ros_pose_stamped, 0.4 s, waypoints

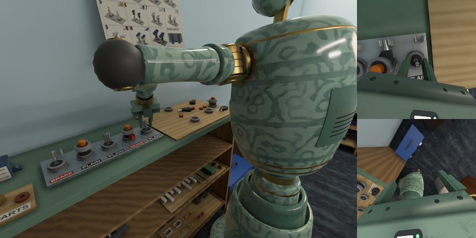R 410 -377 177, 0 0 -100, -38 -93 0, 110. L 366 423 56, 34 -3 -94, -10 -100 0, 30. Base. Camera -303 610 371, 81 -43 -40, -47 -88 -2
right_pose: {position: {x: 0.4095, y: -0.3769, z: 0.1773}, orientation: {x: -0.981, y: 0.192, z: 0.002, w: 0.000}}
right_gripper: {position: 0.1100}
left_pose: {position: {x: 0.3660, y: 0.4228, z: 0.0559}, orientation: {x: 0.983, y: -0.047, z: 0.174, w: 0.009}}
left_gripper: {position: 0.0298}
base: {forward: 0.0000, left: 0.0000, turn_left: 0.000}

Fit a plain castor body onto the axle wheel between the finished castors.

right_pose: {position: {x: 0.4090, y: -0.3765, z: 0.1776}, orientation: {x: -0.981, y: 0.192, z: 0.002, w: 0.000}}
left_pose: {position: {x: 0.3808, y: 0.3931, z: 0.1043}, orientation: {x: 0.983, y: -0.048, z: 0.175, w: 0.008}}
left_gripper: {position: 0.0526}
base: {forward: 0.0001, left: 0.0000, turn_left: -0.001}
